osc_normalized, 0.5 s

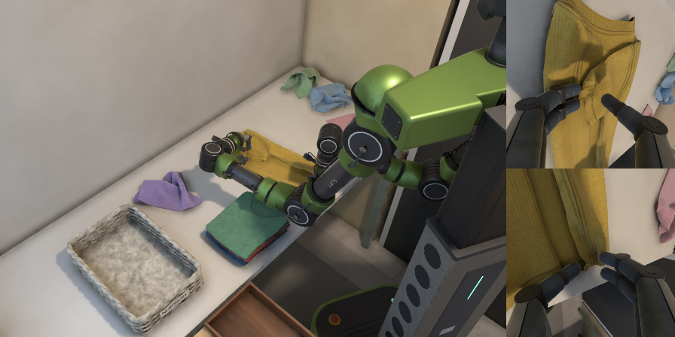R 393 115 852, 35 -47 -81, 49 -65 58, 24, tips 0 -22 146, 12 20 147, -12 20 146. L 589 365 858, 38 -49 -79, 48 -62 62, 26, tips 0 23 146, 12 -21 147, -12 -21 147. Base. Camera -593 748 2050, 66 -23 -72, -32 -95 1

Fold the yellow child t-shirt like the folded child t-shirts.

[-0.053, 0.072, 0.146, 0.060, 0.048, -0.012, 0.49, 0.000, -0.006, -0.001, 0.000, 0.010, 0.000, 0.000, 0.006, 0.000, -0.066, 0.074, 0.154, 0.055, 0.050, 0.001, 0.49, 0.000, 0.000, 0.000, 0.000, -0.007, 0.000, 0.000, -0.007, 0.001, 0.000, 0.000, 0.000]
